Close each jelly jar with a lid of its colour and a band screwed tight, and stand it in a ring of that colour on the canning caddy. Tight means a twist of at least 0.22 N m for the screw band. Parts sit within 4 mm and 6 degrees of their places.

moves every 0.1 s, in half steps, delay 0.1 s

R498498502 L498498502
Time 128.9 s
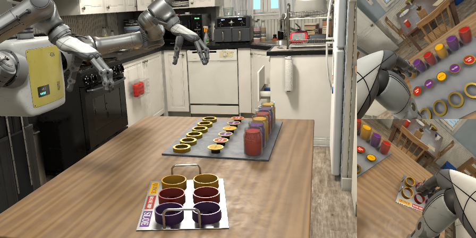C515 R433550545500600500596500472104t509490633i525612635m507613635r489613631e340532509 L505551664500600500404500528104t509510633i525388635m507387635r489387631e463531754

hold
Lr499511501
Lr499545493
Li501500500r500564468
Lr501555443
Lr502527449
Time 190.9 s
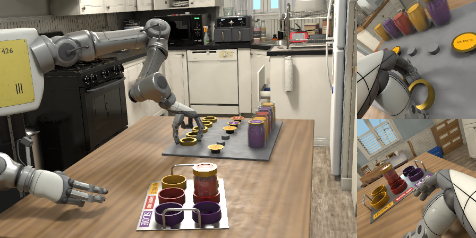C515 R436610503567547558566500424076t511505634i525597635m507597635r489543571e297587492 L500615616500600500408500460057t513486634i526413635m507413636r489457571e473525686

Lt500494500i499502500m500502499
Lt501479497i498508499m500508497r500500497
L496494500t503465492i498515497m499515495
L496474500t503462490i498518496m499517495r500500497
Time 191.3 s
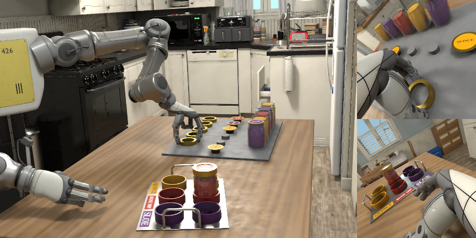C515 R436610503567547558566500424076t511505634i525597635m507597635r489543571e297587492 L500615616500600500408500460054t513485634i526415636m507415635r489457570e473525686

L502450498500496500500t503462490i498521496m499519495r500500497
L528430491500488500500t503463490r500500497
L557422480500480500500t503463490m500519495r500500497
L581430474500476500500t503462489r500499497
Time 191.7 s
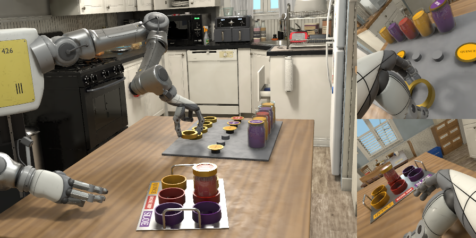C515 R436610503567547558566500424076t511505634i525597635m507597635r489543571e297587492 L504604614500600500411500455053t513484634i525415635m506415635r489457566e473517684

L595442468500476500500t503462489r500499497
L602450466500476500500t503462489r500499497
L604454465500474498500t503463490r500499497
L604458463502474498500t502463490i498520496
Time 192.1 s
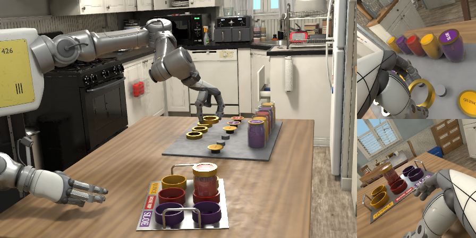C515 R436610503567547558566500424076t511505634i525597635m507597635r489543571e297587492 L526592607499600499421499439053t513484634i526415635m506415635r489455562e479530675

L604460463502476498500t502464490m500518495r500499499
L604464463500476496500t502465491i498519497r500498499
L598472466500476496500t502465491m500517496
L571488475502482496500t502466491
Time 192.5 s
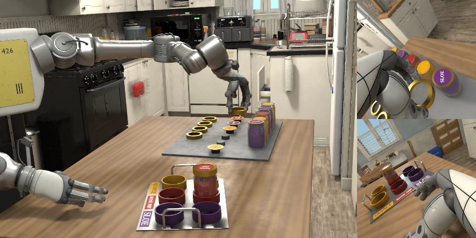C515 R436610503567547558565500424076t511505634i525597635m507597635r489543571e297587492 L549584599498600499434498425053t513484634i526415635m507415635r489454560e485540654

L545502486502488494500t502466492
L520506495t501466492
L504506500t501467492i499518497
Lt501467492
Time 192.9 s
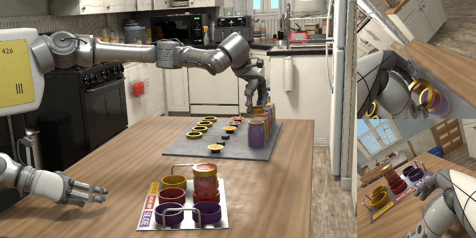C515 R436610503567547558566500424076t511505634i525597635m507597635r489543571e297587492 L558584596499600500440499420053t513484634i526415635m507415635r489453560e486542646

Lt501467492m500516496
Lt501467492
Lt501468492
L496500502t501468492i498517497
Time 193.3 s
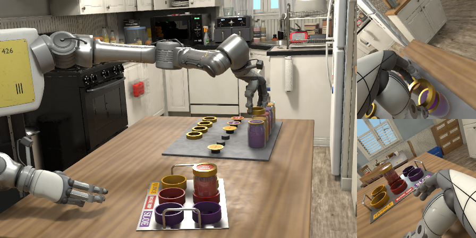C515 R436610503567547558566500424076t511505634i525597635m507597635r489543571e297587492 L558585596500600500439500420053t513484634i527415635m507415635r489453560e486542646

L496514502t501469493
L496530500t501468492
L496532500t501468492e498514494
L496526500t501468492e500508492
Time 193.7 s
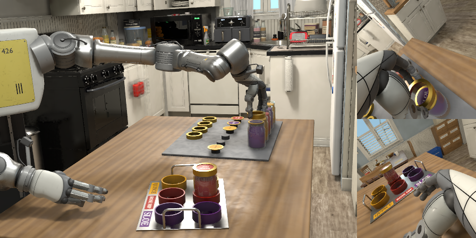C515 R436610503567547558566500424076t511505634i525597635m507597635r489543571e297587492 L558591596500600500439500420053t513484634i527415635m507415635r489453560e486544646

L496518502t501467492i497518497
L496514502498504500500t501466492m499517496
L496508502498524500500t501466492
L498502500500550500500t501466492
